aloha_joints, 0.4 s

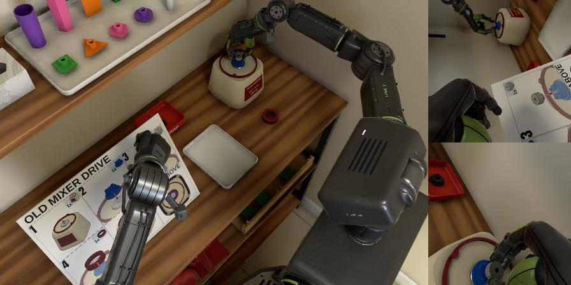R joints 87 63 -79 68 98 -62 -22, 587 -435 166, 1 0 -100, 91 41 0, 16, tips 14 31 124, 24 64 125, 6 62 125, -10 40 63, -21 39 57. L joints 92 48 -69 116 75 -61 -28, 512 92 295, 69 5 -72, -8 100 0, 30, tips 15 -15 124, 15 -78 126, 7 -43 74, -10 -40 66, -21 -39 60. Torso joints 434. Base. Camera 75 409 1144, 32 -45 -84, -80 -60 1
[1.598, 0.831, -1.202, 2.024, 1.318, -1.057, -0.483, 0.32, 0.015, -0.015, 0.124, 0.015, -0.078, 0.126, 0.007, -0.043, 0.074, -0.010, -0.040, 0.066, -0.021, -0.039, 0.060, 1.516, 1.094, -1.374, 1.181, 1.718, -1.086, -0.390, 0.17, 0.014, 0.031, 0.124, 0.024, 0.064, 0.125, 0.006, 0.062, 0.125, -0.010, 0.040, 0.063, -0.021, 0.039, 0.057, 0.434, 0.000, 0.000, 0.000]

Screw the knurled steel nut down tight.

[1.593, 0.834, -1.204, 2.024, 1.314, -1.052, -0.485, 0.32, 0.015, -0.015, 0.124, 0.015, -0.078, 0.126, 0.007, -0.043, 0.074, -0.010, -0.041, 0.066, -0.021, -0.039, 0.059, 1.580, 1.122, -1.494, 1.454, 1.185, -1.110, 0.663, 0.01, 0.017, 0.047, 0.120, 0.023, 0.056, 0.123, 0.006, 0.055, 0.123, -0.009, 0.040, 0.058, -0.020, 0.039, 0.054, 0.436, 0.000, 0.000, 0.000]
